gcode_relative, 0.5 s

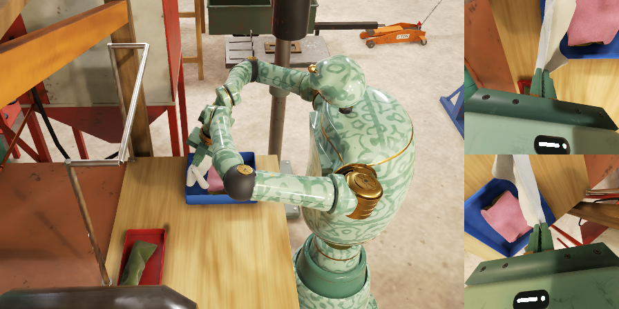R 481 -170 205, 36 -9 -93, 88 -31 37, 3. L 513 -51 204, 36 -9 -93, -87 31 -37, 2. Base. Camera 403 1072 1235, 0 -75 -66, -100 1 0

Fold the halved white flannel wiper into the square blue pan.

T1 G91 G1 X12.9 Y-32.2 Z-3.5 A-4.1 B-6.9 C12.9 S0.0
T2 G91 G1 X-5.2 Y-25.7 Z-4.1 A-3.9 B-6.5 C12.8 S0.0
